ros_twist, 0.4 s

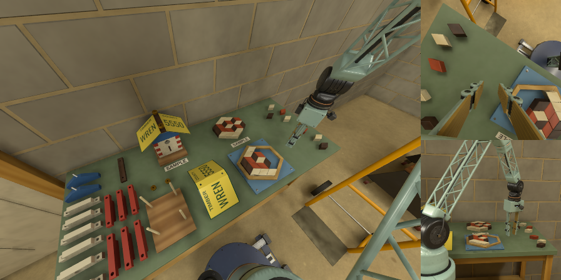R 697 131 80, -1 1 -100, -100 9 1, 46. Base. Camera 46 251 671, 54 34 -77, 53 -85 0

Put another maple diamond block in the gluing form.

twist: {linear: {x: 0.177, y: -0.143, z: -0.002}, angular: {x: 0.00, y: 0.00, z: 0.58}}
gripper: {position: 0.046}
cmd_vel: {linear: {x: 0.000, y: 0.000}, angular: {z: 0.000}}
